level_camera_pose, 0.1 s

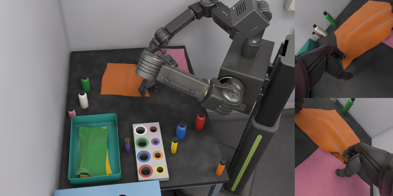R 23 1086 1261, 8 100 1, -99 8 -12, 46, tips 13 13 104, 17 71 106, 4 71 105, -10 70 102, -23 72 91. L 38 1086 1064, 8 100 1, 99 -8 11, 52, tips 13 -7 105, 18 -72 106, 3 -73 105, -11 -71 102, -23 -72 92. Base. Camera 1107, 2 73 68, 100 -3 0
R506772565508600501401508488046t500500500i500500500m500500500r500500500l500500500 L510771516508600501599492511052t500500500i500500500m500500500r500500500l500500500 B500500500

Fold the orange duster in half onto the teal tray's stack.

R503768565508600501401508489048t500495500i500500499m500501500r500502500l500501500 L506768517507600501599493511052i500500499r500499500l500499499
